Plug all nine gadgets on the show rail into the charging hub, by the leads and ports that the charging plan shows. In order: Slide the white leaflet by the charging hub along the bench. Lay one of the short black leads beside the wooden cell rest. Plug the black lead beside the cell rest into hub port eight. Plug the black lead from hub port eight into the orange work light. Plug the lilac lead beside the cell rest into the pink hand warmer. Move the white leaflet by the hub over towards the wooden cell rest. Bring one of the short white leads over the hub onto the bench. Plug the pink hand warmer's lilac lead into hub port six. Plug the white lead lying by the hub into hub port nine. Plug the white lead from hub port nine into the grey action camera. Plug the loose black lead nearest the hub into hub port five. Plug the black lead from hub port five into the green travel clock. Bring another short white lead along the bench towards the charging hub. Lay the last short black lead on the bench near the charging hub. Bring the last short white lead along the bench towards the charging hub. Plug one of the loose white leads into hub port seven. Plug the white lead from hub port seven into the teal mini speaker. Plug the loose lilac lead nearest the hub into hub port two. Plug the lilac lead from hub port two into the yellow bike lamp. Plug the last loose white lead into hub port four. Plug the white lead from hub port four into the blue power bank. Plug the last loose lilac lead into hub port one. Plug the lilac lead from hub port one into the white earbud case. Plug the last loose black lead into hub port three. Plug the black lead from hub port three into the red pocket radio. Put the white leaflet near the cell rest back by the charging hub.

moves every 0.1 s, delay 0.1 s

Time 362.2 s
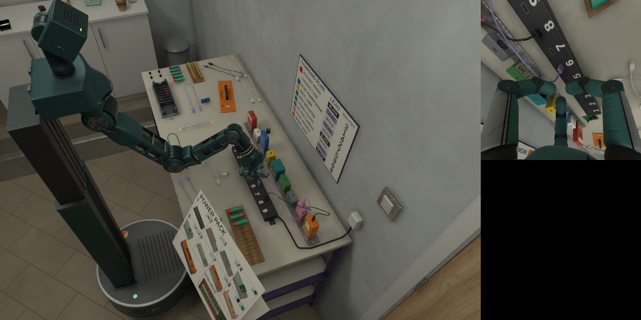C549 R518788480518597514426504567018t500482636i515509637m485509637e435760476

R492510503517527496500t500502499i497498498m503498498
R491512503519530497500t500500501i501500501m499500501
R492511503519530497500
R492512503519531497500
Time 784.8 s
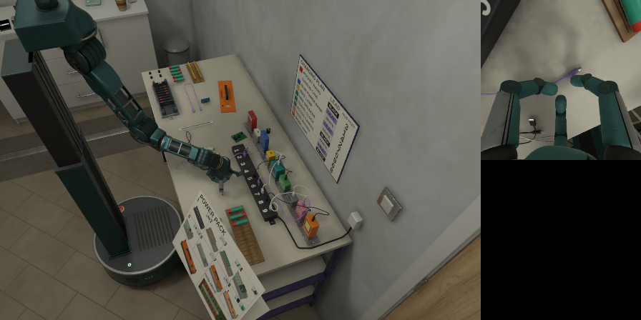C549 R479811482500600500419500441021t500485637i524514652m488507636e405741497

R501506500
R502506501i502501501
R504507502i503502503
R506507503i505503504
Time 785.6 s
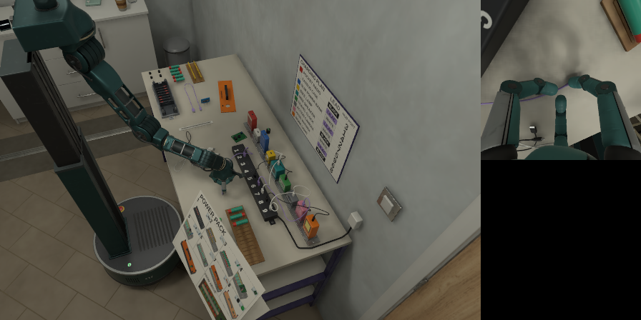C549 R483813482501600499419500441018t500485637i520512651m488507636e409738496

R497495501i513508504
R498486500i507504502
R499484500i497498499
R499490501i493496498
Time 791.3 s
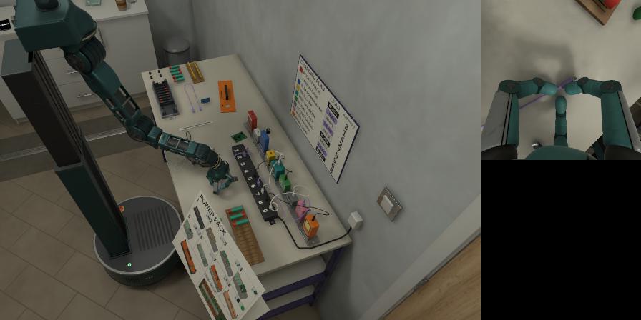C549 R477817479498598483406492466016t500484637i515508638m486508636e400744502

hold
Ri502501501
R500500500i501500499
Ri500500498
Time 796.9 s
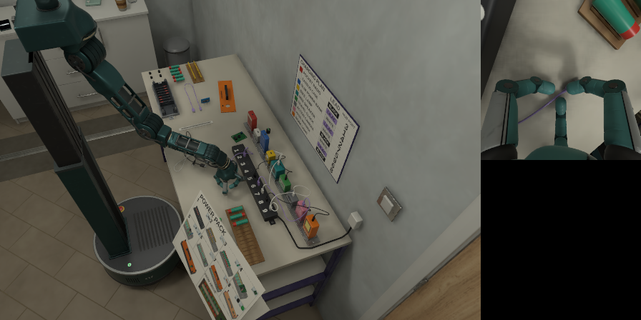C549 R486818479498598483408491462022t500481636i517510636m483510637e410739500

R499504500
hold
R498503501i501501502
R497503502
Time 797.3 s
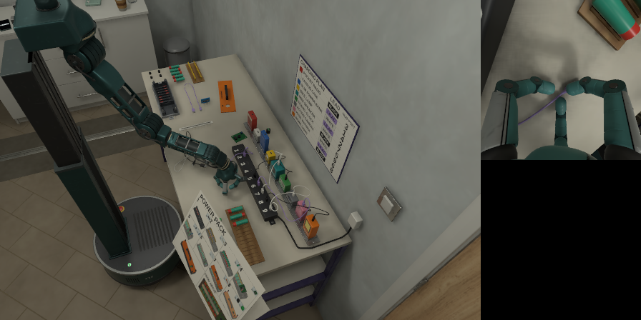C549 R486818479498598483408492462021t500481636i516509635m483510637e411738500

R496503502i501501503
R494503502
R493503501
R493503501i502501504
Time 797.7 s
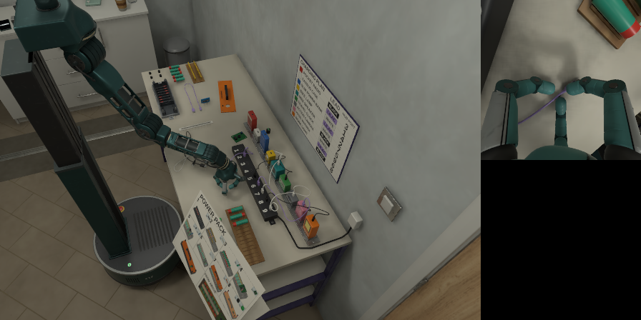C549 R485818479499598482408492462021t500481636i516509635m483510637e409739500

R493504501
R493505501i503502504
R493506501
R494507501
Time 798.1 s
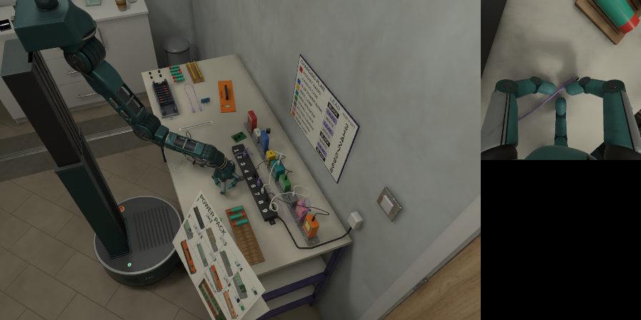C549 R484818479499598482408492462021t500481636i515509635m483510637e407740500

R495508501i504502505
hold
R496508501i505503506
hold
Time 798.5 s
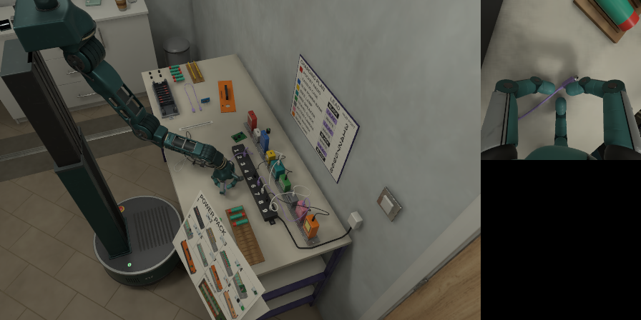C549 R483818479499598482408492462021t500481636i515509635m483510637e407741501

hold
R495504502t500503500i502501505m503498500
R495500502t500502499i500500501m503498498
R496496501t500506497i494497498m508496495
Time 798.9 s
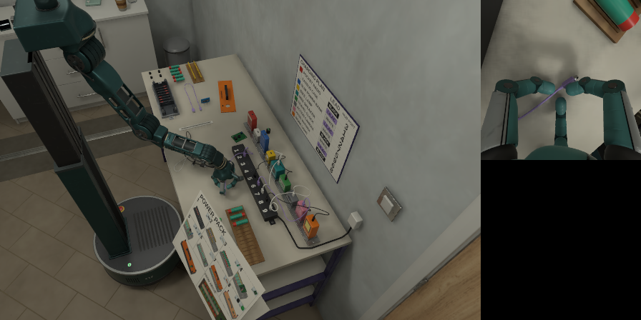C549 R483818479499598482408492462020t500481636i515509635m484509637e407741501

R498492500t500509495i489493493m512493492
R502485501500498500500m510494493
R504480504500496500500t500497503i503502503m495503504
R505479505500495500500
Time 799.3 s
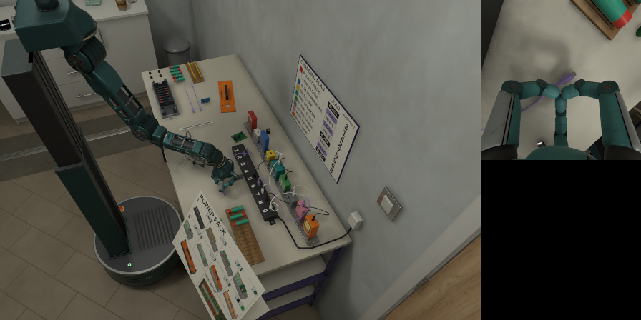C549 R482815480498598483408492461001t500490632i508504631m494504631e405742501

R505480504500496500500m493504505
R504487502
R502495501500499501500t500499500
hold
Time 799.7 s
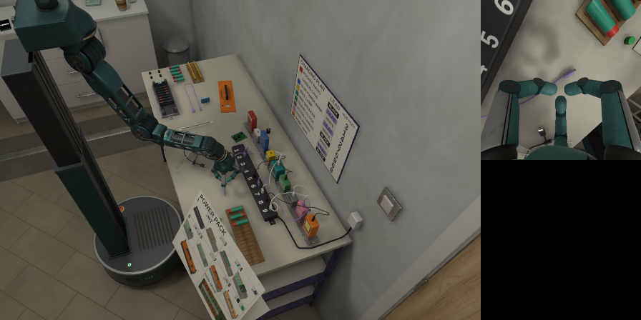C549 R484807481500598482411492456015t500484637i513508636m486508636e405742502

hold
hold
R499507497494499500500
R499514495488499500500
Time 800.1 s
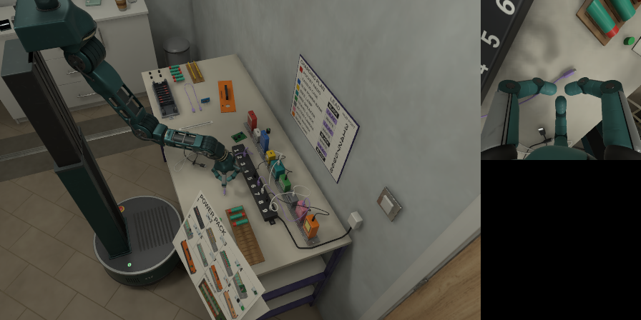C549 R484807482499598482411491455015t500484636i514508636m486508636e406741501

R498519494484498501500
R499517494485498500500
R500517496490499500500
R500517499
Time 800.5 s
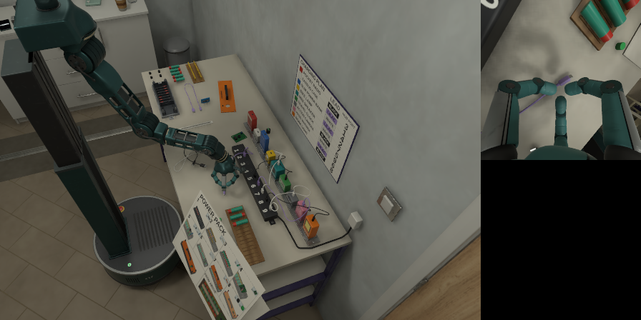C549 R484813479499593464412482456015t500484636i514508636m486508636e406742504

R500513500
R499510500
R500508500
R499509501
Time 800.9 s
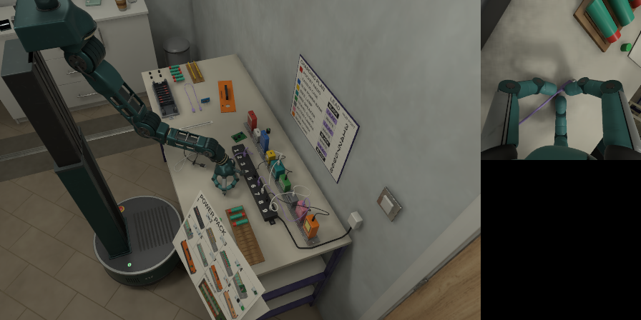C549 R484819478499592461412480456015t500484636i514508635m486508636e407741505

Ri500500503
R499508501i500500504
hold
Ri500500505
Rt500502501i500500504m502499501
Rt500505501i498499503m504498501
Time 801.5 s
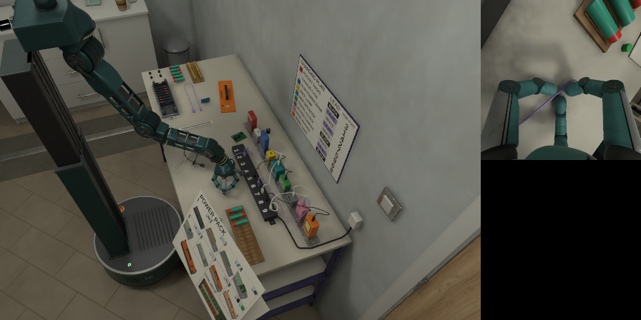C549 R484819478500592460412481457015t500484636i514508634m486508636e408741505

Rt500505500
Rt500505500m504498500
Rt500505500m504497500
Rt500499500m505497500
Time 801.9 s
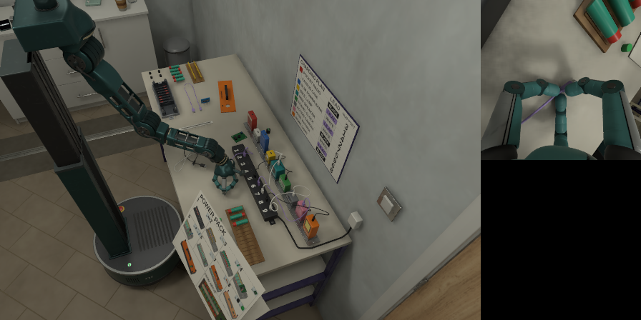C549 R484819478500592460412481457009t500489637i514508634m491505637e408741505

Ri502501503m502499500
Rt500504497i497498500m505497496
hold
hold
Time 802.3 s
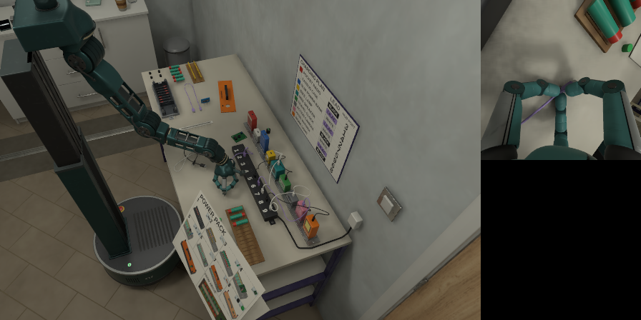C549 R484819478500592460412481456007t500490636i514508633m492504636e408741505

R498508501501500501500
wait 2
R498506501
R498504500
R498501500
R498498500
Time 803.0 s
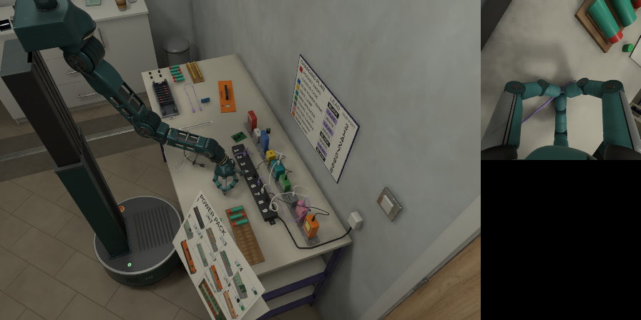C549 R484819478500592460412481456005t500490636i512507632m492504636e408741505

R499494500
R499491500
R499489500t500505497
R499490500i499499500m505497496
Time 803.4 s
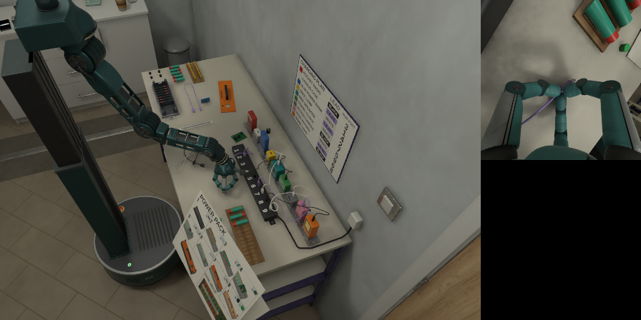C549 R484817478499592461412481456004t500490637i511507634m492504637e406742505

R501492500t500506496i498499499m506496495
R501495500i497498499m507496495
Rt500507496i497498498m508496494
R500499500t500507495i497498498m508495493
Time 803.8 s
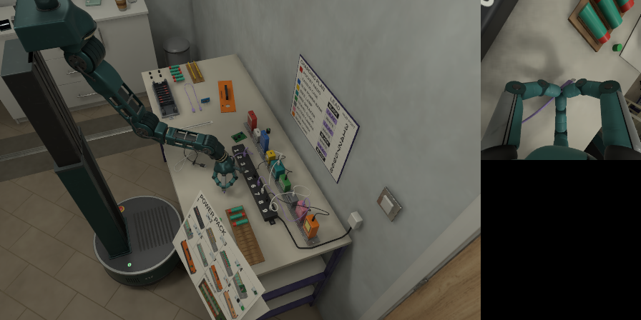C549 R484814478499592461412481456004t500490637i510506633m493504637e405742505

Rt500508495i497498499m509495493
Rt500507496i499500500m507496494
R500500500501500499500t500505497i502501502m505497496
R502501498503499496500t500506497m506497496
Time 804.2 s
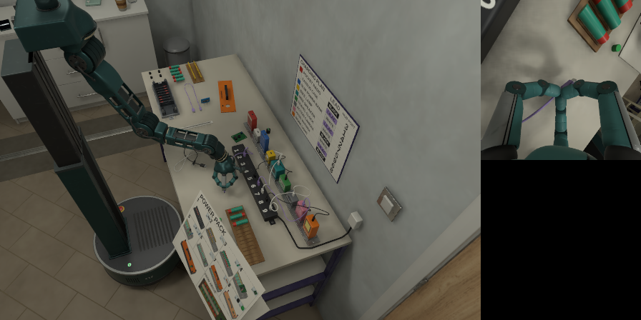C549 R484813478499592461412481456001t500491637i508505632m493504637e405742505

R503501496505497491500i501500500m507496495
R504501494507496486500i500500501m506496496
R503500493509496482500i501500501m505497496
R501499494510497481500
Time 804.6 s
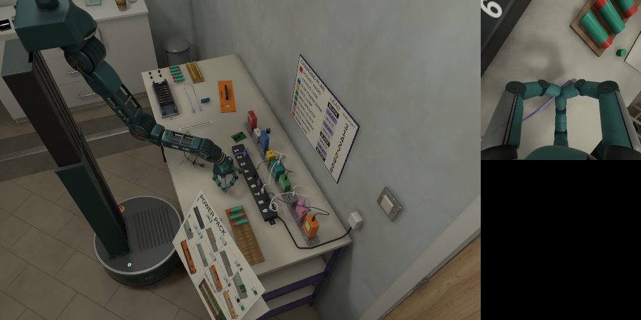C549 R485814477511594467412494452002t500491637i509505633m493504637e401744504

R499499496509499481500m506497496
R499500498508500483500
R498500499507501484500
R497500500507502485500t500507496i499499500m507496495
